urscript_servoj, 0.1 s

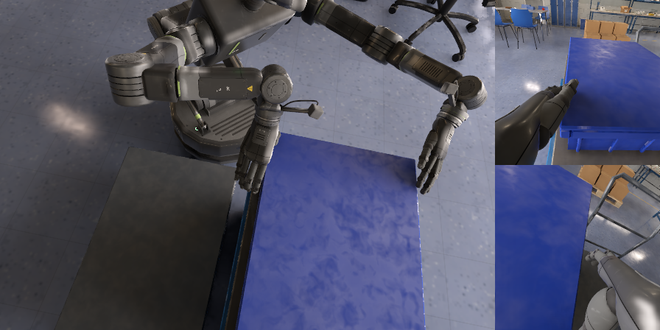R joints -19 136 69 107 90 -98 116, 592 -237 821, 6 16 -98, 53 -84 -11, 96, tips 15 -36 106, 21 130 107, 4 130 108, -13 131 104, -30 123 86. L joints 118 17 -50 34 99 -80 0, 777 96 817, -31 -57 -76, -88 48 -1, 28, tips 56 -104 75, 26 -140 101, 5 -153 102, -18 -145 97, -40 -122 85. Torso joints 20. Camera 821 -521 1543, -31 30 -90, 56 82 8
servoj([-0.3322, 2.3786, 1.2016, 1.8720, 1.5679, -1.7081, 2.0313]) # right
rq_move(0) # right
set_thumb([0.015, -0.036, 0.106]) # right
set_index([0.021, 0.130, 0.107]) # right
set_middle([0.004, 0.130, 0.108]) # right
set_ring([-0.013, 0.131, 0.104]) # right
set_little([-0.030, 0.123, 0.086]) # right
servoj([2.0678, 0.2961, -0.8719, 0.5948, 1.7329, -1.3964, -0.0022]) # left
rq_move(181) # left
set_thumb([0.056, -0.104, 0.075]) # left
set_index([0.026, -0.140, 0.101]) # left
set_middle([0.005, -0.153, 0.102]) # left
set_ring([-0.018, -0.145, 0.097]) # left
set_little([-0.040, -0.122, 0.085]) # left
set_torso([0.020])

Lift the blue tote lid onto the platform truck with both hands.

servoj([-0.3374, 2.3768, 1.1968, 1.8792, 1.5626, -1.7011, 2.0388]) # right
set_ring([-0.013, 0.130, 0.105]) # right
set_little([-0.031, 0.124, 0.084]) # right
servoj([2.0596, 0.2962, -0.8705, 0.5981, 1.7312, -1.3911, -0.0047]) # left
rq_move(180) # left
set_index([0.027, -0.143, 0.098]) # left
set_ring([-0.017, -0.145, 0.098]) # left
